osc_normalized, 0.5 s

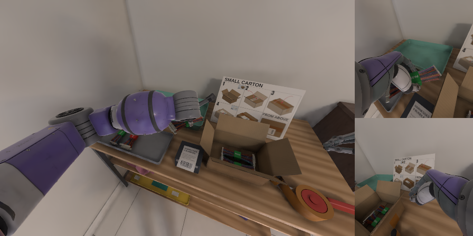R 477 -487 215, 14 73 -66, 99 -7 14, 0, tips 15 42 124, 22 51 126, 4 50 125, -12 51 122. L 534 26 213, 22 -30 -93, -77 -64 2, 34, tips 14 -22 124, 23 -71 125, 6 -71 125, -10 -42 56. Base. Head 9 43. Camera 154 13 576, 73 11 -68, 15 -99 0

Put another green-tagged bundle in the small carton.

[0.000, 0.000, 0.000, 0.000, 0.000, 0.000, 1.00, 0.000, 0.000, 0.000, 0.000, 0.000, 0.000, 0.000, 0.000, 0.000, 0.000, 0.000, 0.000, -0.169, -0.720, -0.017, -0.008, 0.102, -0.879, 0.59, 0.000, 0.000, 0.000, 0.003, -0.010, 0.006, 0.000, 0.000, 0.000, 0.000, -0.011, -0.010, 0.000, 0.000, 0.000, 0.000, 0.000]
